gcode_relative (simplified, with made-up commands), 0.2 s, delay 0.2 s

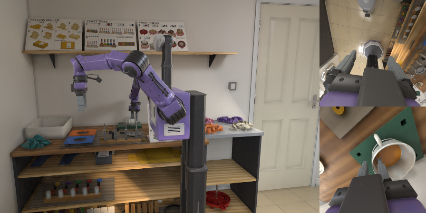R 181 -805 926, 0 0 -100, 91 -41 0, 30. L 499 97 1207, 0 0 -100, 0 -100 0, 94. Base. Camera 320 1323 1417, -17 -97 -17, -99 17 0

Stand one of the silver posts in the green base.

T1 G91 G1 X12.2 Y32.5 Z17.8 A1.6 B-0.4 C1.6 S30.2
